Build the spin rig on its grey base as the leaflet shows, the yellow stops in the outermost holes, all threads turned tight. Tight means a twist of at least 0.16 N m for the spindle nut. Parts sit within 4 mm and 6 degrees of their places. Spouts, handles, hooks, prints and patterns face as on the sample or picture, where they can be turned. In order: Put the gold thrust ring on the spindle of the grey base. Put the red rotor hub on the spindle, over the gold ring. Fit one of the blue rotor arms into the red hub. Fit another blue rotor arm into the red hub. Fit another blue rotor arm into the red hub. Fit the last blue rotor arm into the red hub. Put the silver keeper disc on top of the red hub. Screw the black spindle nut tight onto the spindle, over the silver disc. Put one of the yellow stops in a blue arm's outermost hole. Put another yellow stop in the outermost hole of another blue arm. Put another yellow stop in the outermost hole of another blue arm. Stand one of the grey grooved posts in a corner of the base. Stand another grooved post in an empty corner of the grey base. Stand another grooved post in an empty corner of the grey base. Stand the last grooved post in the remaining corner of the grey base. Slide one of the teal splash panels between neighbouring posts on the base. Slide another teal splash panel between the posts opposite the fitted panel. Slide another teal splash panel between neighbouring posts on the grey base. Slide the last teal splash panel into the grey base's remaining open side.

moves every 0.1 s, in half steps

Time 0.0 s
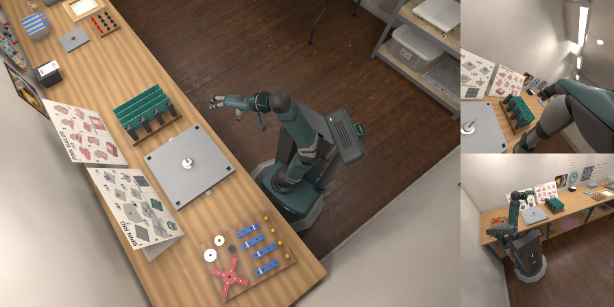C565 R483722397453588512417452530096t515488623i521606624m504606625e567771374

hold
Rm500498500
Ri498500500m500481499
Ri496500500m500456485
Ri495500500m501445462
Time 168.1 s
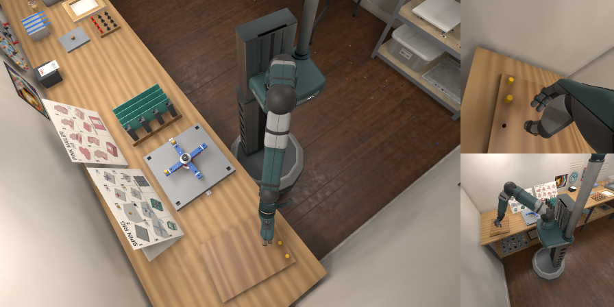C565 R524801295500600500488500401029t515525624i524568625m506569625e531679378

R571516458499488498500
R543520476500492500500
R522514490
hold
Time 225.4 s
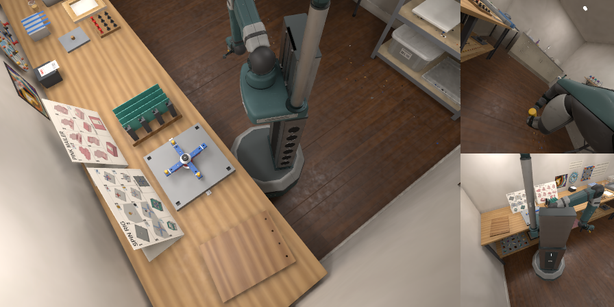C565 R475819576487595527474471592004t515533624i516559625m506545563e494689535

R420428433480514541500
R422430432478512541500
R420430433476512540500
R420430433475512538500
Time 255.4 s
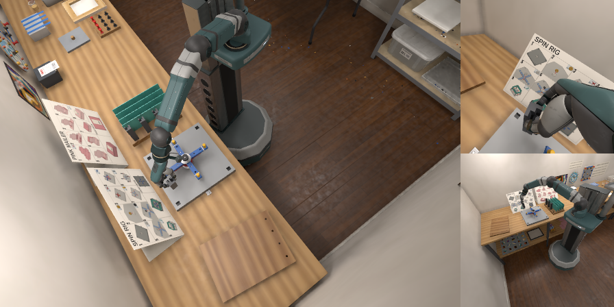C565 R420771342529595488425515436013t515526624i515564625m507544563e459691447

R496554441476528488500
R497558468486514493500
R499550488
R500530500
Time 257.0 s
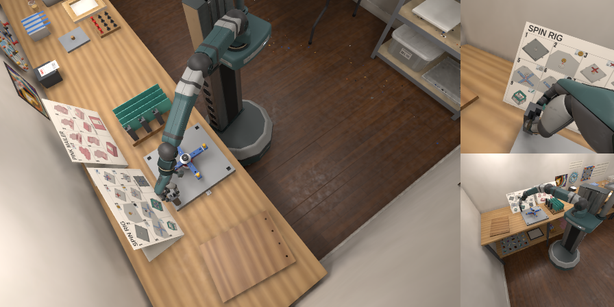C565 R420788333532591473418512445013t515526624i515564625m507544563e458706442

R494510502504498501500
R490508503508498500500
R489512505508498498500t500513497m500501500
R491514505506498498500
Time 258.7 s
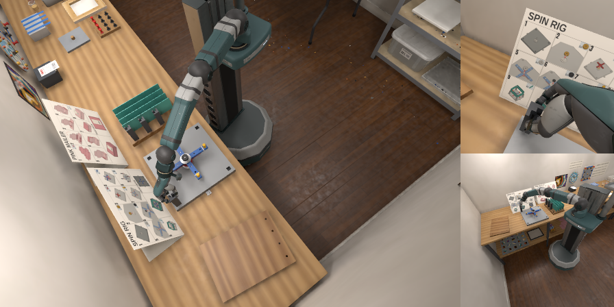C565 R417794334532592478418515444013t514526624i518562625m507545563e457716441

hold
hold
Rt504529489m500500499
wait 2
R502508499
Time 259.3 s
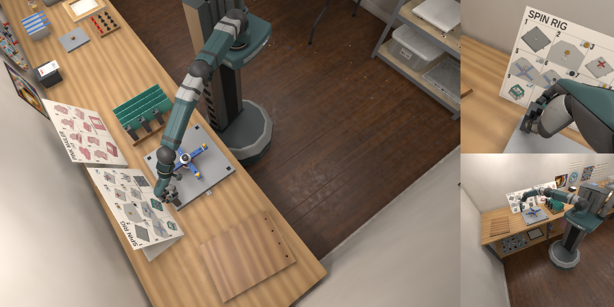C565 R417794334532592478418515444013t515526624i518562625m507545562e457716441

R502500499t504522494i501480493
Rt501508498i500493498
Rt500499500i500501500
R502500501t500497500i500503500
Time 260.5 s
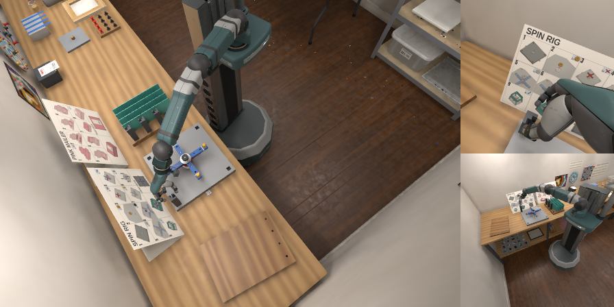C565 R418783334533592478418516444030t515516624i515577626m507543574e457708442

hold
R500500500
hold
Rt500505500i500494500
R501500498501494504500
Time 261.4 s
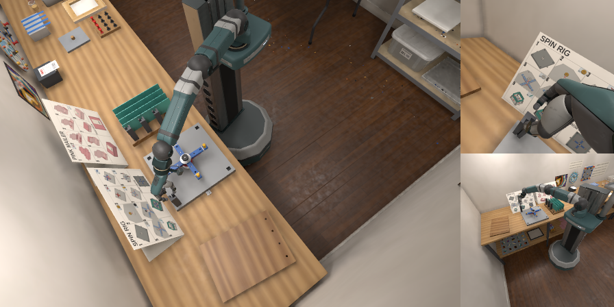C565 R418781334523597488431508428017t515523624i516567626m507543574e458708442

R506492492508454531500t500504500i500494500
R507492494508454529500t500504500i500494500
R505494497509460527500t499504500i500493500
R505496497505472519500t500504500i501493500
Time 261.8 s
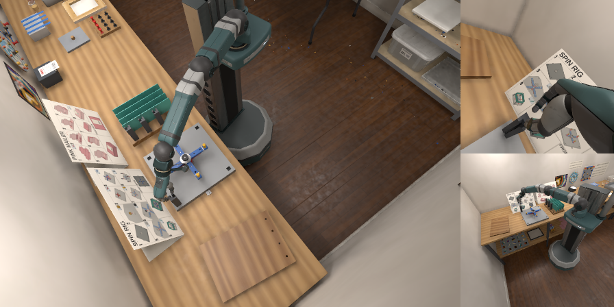C565 R418780333504600499456501410009t515528624i516559626m507543574e459710441

R504498499503482512500t500505500i501493500
R502498499502490506500t500505500i501493499
Rt500505500i501494499
R502500499500500500500t499505500
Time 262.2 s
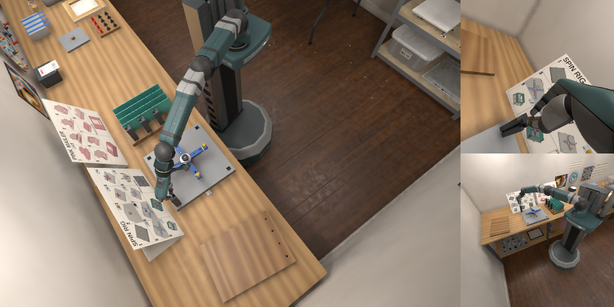C565 R418779333500600500461500408000t515534624i517551625m507543574e459710441

Rt500505500
R500502500t500505500
R500514500t500505500
R500526500t500505500
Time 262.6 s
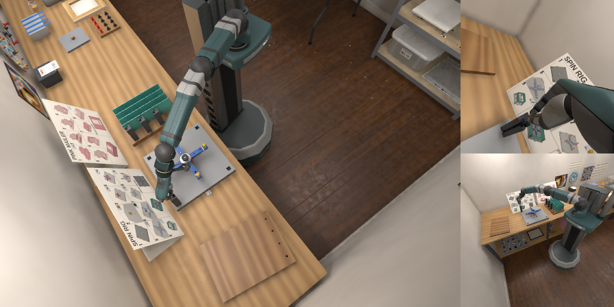C565 R418782333500600500461500408000t515538625i517551626m507543574e460710441

R500528500t500503499i500498499
R500524500t500505498i500495498m500500498
R501520502m500500497
R500516500m500500497
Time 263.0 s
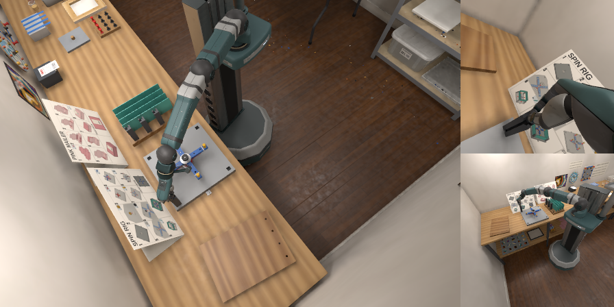C565 R418785333500600499461499408000t515539624i517550625m507543572e459713441

R501520502m500500497
R501526502t501505499m500500497
R501524502
Rt501505499
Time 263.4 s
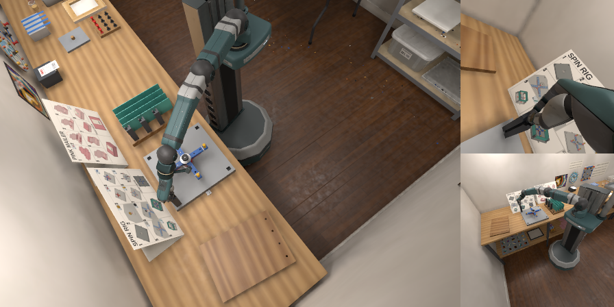C565 R418786332500600498461498408000t515539625i517549625m507543569e459714440

Rt502515495i502488496
Rt503525489i504478490m500501499
Rt504530486i505474486m500500497
Rt502511497i501494498m500501498
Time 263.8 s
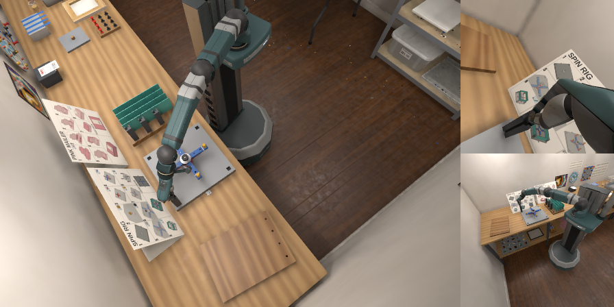C565 R418786332500600498461498408000t513539624i517547624m507544567e459714440

R501520502t504528488i505476487m500500498
R501508502t504519492i503486492m500500501
R501494504t502502498i499507501m500499505
R501476504t502489500i498518501m499499507
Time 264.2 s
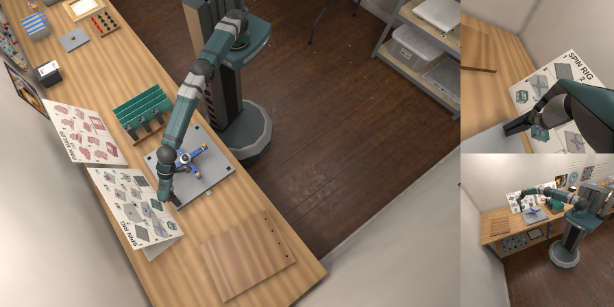C565 R418785333500600500461500408000t514540624i517552625m507543569e459713441

R501460502t502487501i498517501m499500506
R500460500t501488501m500500502
R500466500m500500502
R500480500m500500501
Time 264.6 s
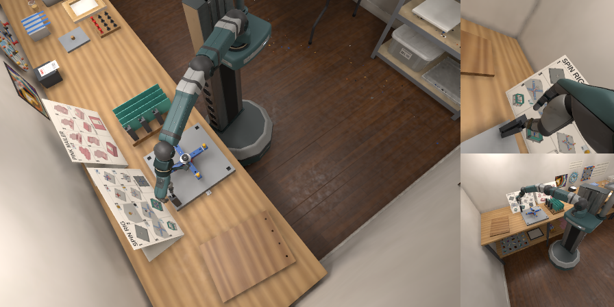C565 R418777333500600500461500408013t515527625i515566626m506543574e460709441

hold
hold
hold
hold
B493500500
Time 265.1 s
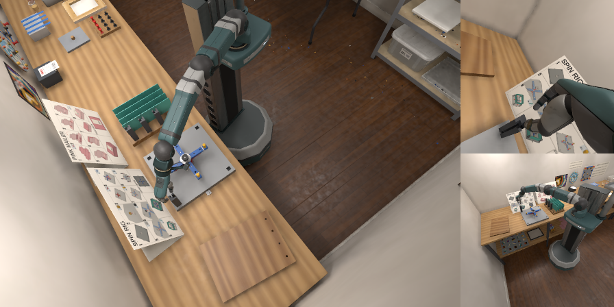C565 R418777333500600500461500408013t515527625i515567626m506543574e460708441

B481500500
B468500501
B457500503
B448500503
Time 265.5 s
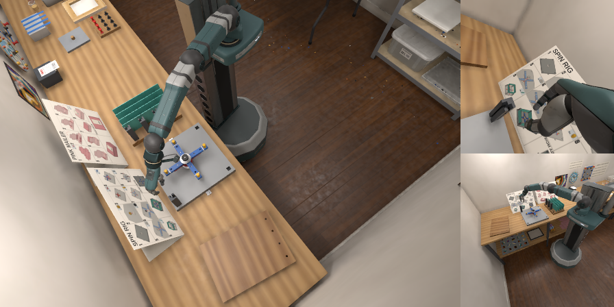C565 R406777343500600500461500408013t515527625i515567626m506543574e449708449

B442500503
B438499502
B437499501
B439500499
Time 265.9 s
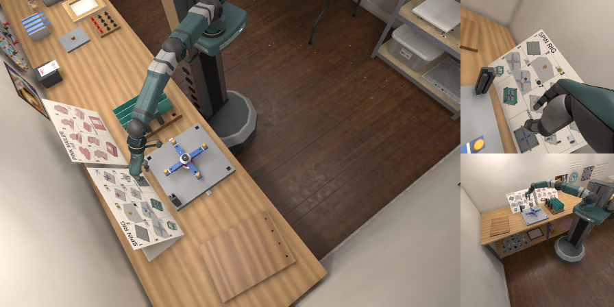C565 R386777359500600500461500408013t515527625i515567626m506543574e430708466

B444500498
B453500500
B463500501
B475500500
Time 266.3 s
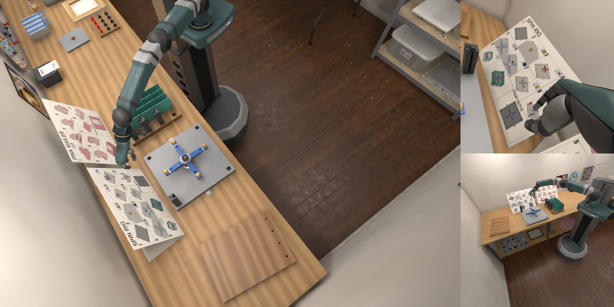C565 R370777372500600500461500408013t515527625i515567626m506543574e413708479

B487500500
hold
hold
hold
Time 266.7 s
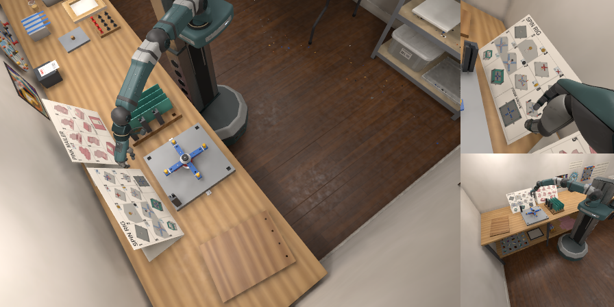C565 R370777372500600500461500408013t515527625i515567626m506543574e411708481

hold
hold
hold
R504492507505496503500t500499500i500501500
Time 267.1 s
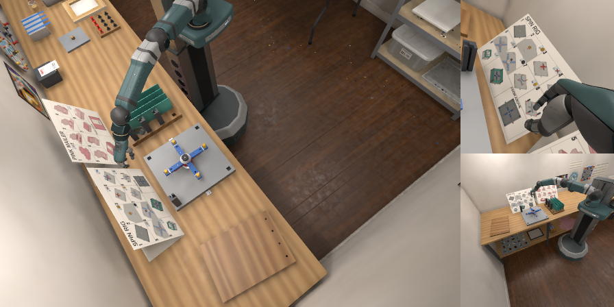C565 R369777373500600500461500408013t515527625i515567626m506543574e411708481

R505486519509488504500t500491500i500510500
R512490536519478507500
R518498553527468509500t500493500
R523500568536458511500
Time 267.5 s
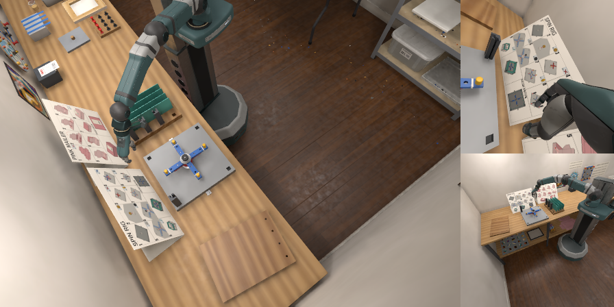C565 R372775383492598515479513403027t515518625i515576626m506543574e411701483

R526500580540450510500
R527502586541446507500
R530502587543442505500
R527502586542440501500
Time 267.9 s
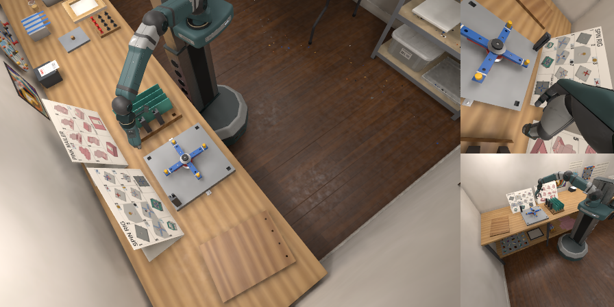C565 R377775402474589537518542411027t515518625i515577626m506543574e413690485

R527502584539440498500
R523502579538442494500
R522500575535440491500
R519502570534440487500
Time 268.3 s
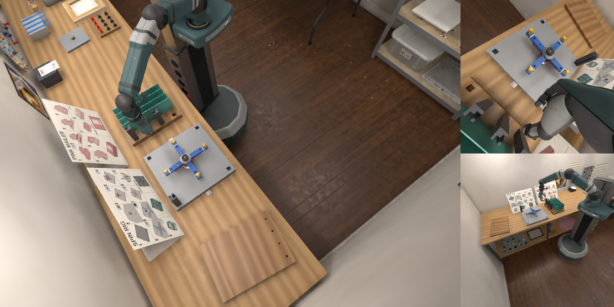C565 R381775419459580544554560441027t515518625i515577626m506543574e415685488

R517500564533440483500
R514502558532440479500
R513500555531440475500
R510500551530442473500
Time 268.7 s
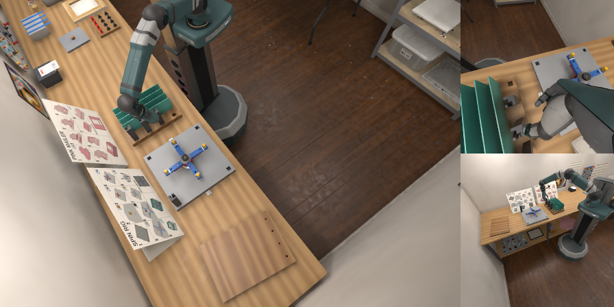C565 R384775431451577541580558486027t515518625i515577626m506543574e415685487

R508500545527444470500
R505500540526444466500
R504500538524446460500
R502500537522450459500
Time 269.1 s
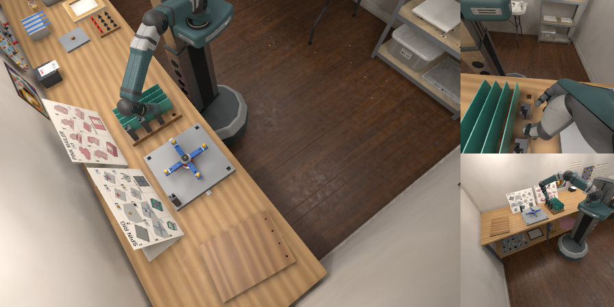C565 R384775439456582536589537526027t515518625i515577626m506543574e413690486

R502500537519452455500
R503506532518460458500
R503518526515468463500
R502532514508480477500
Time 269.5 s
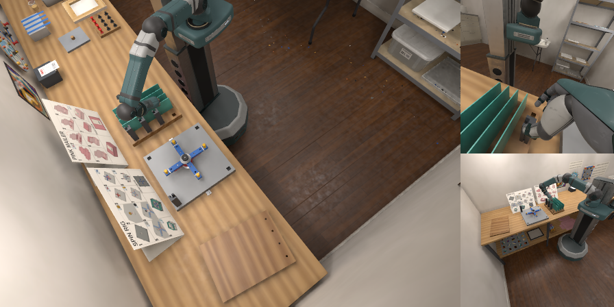C565 R385778446473589536582502557027t515518625i515577626m506543574e411696484

R502540506504492491500
R502526501501498498500
R502510501
hold
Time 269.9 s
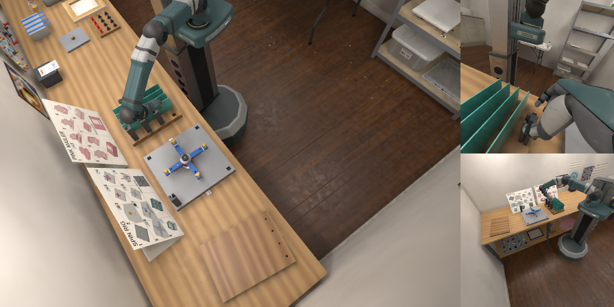C565 R386783447474590536581500559027t515518625i515577626m506543574e410701483

hold
R499514498
R499528498
R500536500
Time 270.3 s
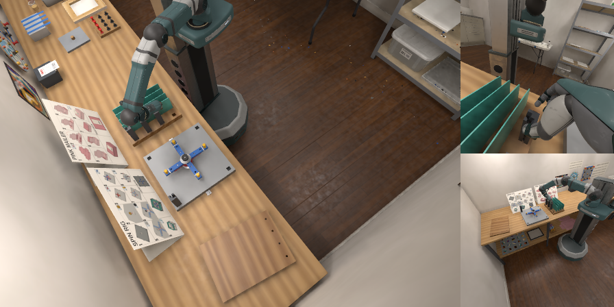C565 R386787447474589536581500559027t515518625i515577626m506543574e410703482

R500534500
R500528500
R500520500t500506500i500494500
R500510500
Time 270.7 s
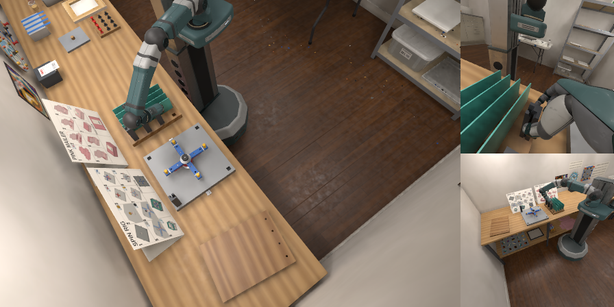C565 R386792447474589536581500559023t515520625i515574626m506543574e410707482

R500504500t500506500i500494500
Rt500505500i500494500
Rt500504500i500494500
Rt500505500i500493500
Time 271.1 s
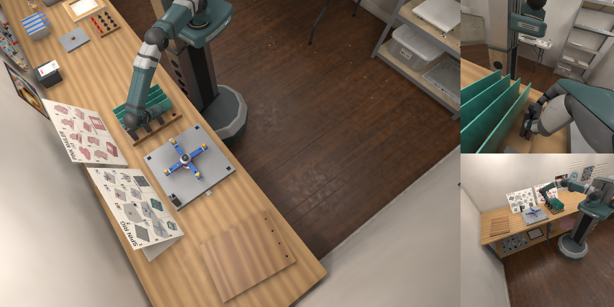C565 R385793447474590536581500559014t515526625i515567626m506543574e410708482

Rt500505500i500493500
Rt500503499i500495499
Rt500508498i501491497m500500498
Rt501513496i502487495m500500497
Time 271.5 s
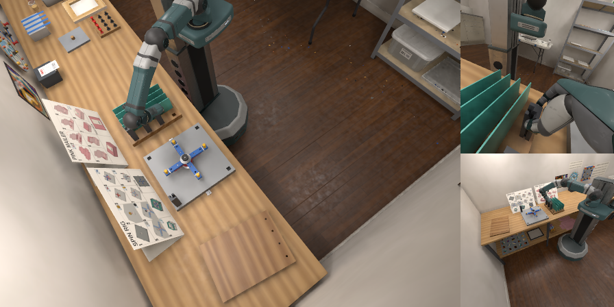C565 R385793447474590536581500559013t515526625i515565626m506543573e410707482

R500490500t501514496i502487496m500500497
R500476500t501516496i502486496m500500497
R500462500t501515496m500500497
R501454502m500500497
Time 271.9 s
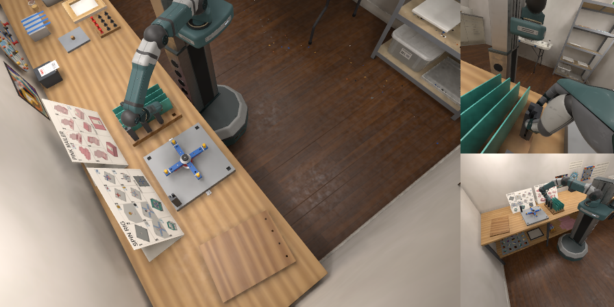C565 R385787447474590536581500559012t515527624i515565625m506544569e410704482

R501454502m500500497
R500460500
R500478500m500500497
hold
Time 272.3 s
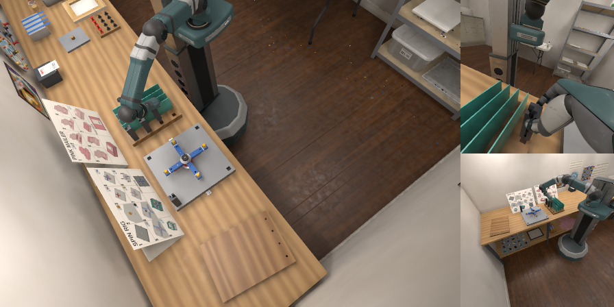C565 R385780447474590536581500559012t515527624i515565625m506544566e410699483

Rm500500497
hold
R500496500
R500478500m500501499
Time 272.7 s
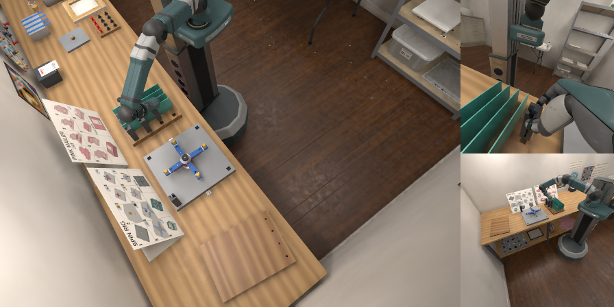C565 R385780447474590536581500559012t515528624i515565625m506544564e410699483

R500454500
R499424496497504505500
R500404492497510513500
R499412480495524528500
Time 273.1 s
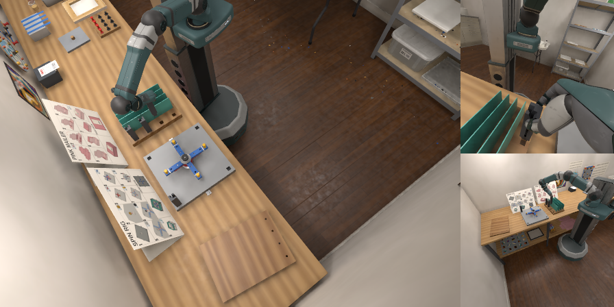C565 R385762445470588536584507554012t515528624i515565625m506545563e412690486

R498434469490538540500
R496466464487546545500
R496490462487550543500
R493500460484552542500
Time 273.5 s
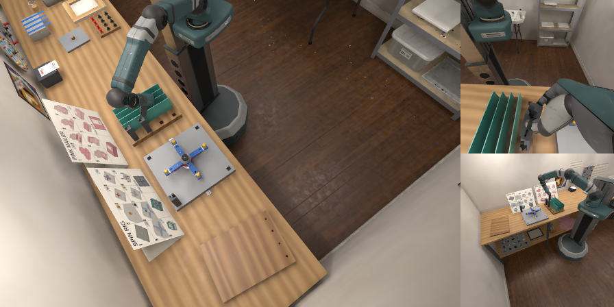C565 R384756437456579542590539520012t515528624i515565626m506545563e414686487

R492502461481556538500
R492500463481558536500
R492500463480558532500
R490500461479560529500
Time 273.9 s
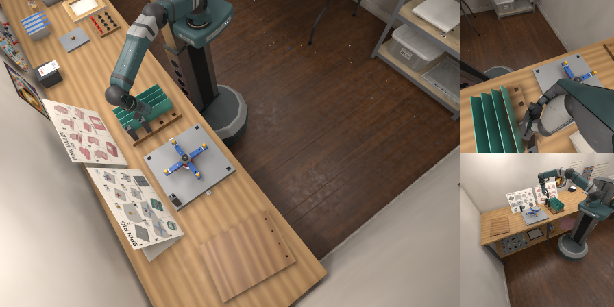C565 R382756429456574550576561476012t515528624i515565626m506545563e415684488

R488500462476562525500
R488500464475562523500
R489498466474562519500
R489498466473562516500
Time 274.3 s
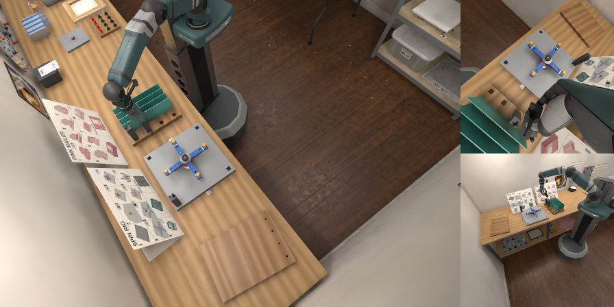C565 R380756421469578554544562435012t515528624i515565626m506545563e415681490

R489498466473562514500
R489496466472562510500
R489496466469562506500
R489496468468562504500
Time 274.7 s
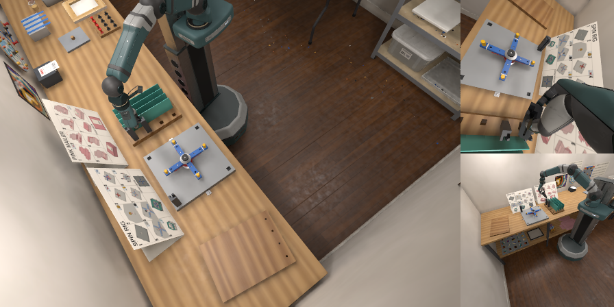C565 R379756413488588546503547412012t515528624i515565626m506545563e415676493

R490498470467562501500
R490498470464562497500
R490498470464560495500
R490498472462558491500
